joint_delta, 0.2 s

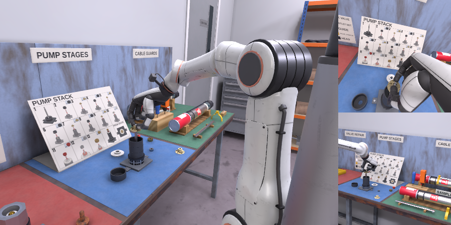R joints 18 -1 104 23 62 -50, 606 -14 961, -2 37 -93, 100 7 1, 3, tips 24 48 154, 26 83 156, 9 63 91, -14 60 82, -31 59 74. Torso joints 307. Camera -103 382 1281, 75 -60 -30, -62 -79 3

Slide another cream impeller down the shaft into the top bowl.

R500502520518478490497t500503499i501497498m500499500r500500500l501499501
